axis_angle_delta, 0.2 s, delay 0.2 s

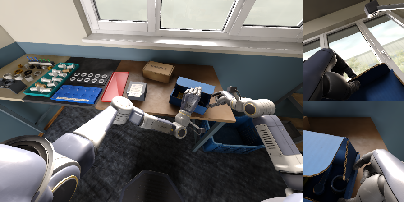R 568 -257 87, 21 53 -82, 95 -32 3, 43, tips 20 8 125, 16 89 125, 7 43 70, -10 41 62, -21 40 56. L 554 -159 177, 94 -33 1, 1 0 -100, 0, tips 15 -44 123, 16 -56 125, 7 -45 63, -11 -43 56, -22 -42 51. Base. Head 10 50. Camera 104 14 578, 63 11 -77, 17 -99 0

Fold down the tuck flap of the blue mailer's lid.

right position: 0.0 0.2 -1.0; rotation: 0.10 0.94 0.33 1.9; gripper: 2.9; thumb: -0.5 0.6 0.0; index: 0.0 -1.0 0.0; middle: 0.0 0.0 -0.2; ring: 0.0 0.0 -0.2; little: 0.0 0.0 -0.2
left position: 1.3 -0.4 -2.2; rotation: 0.31 0.95 0.04 5.6; thumb: 0.2 -1.4 -0.6; index: 0.4 2.1 -1.0; middle: 0.0 0.0 0.0; ring: 0.1 0.1 0.0; little: 0.0 0.0 0.0
base: 0.0 0.0 0.0
head: -0.1 0.0
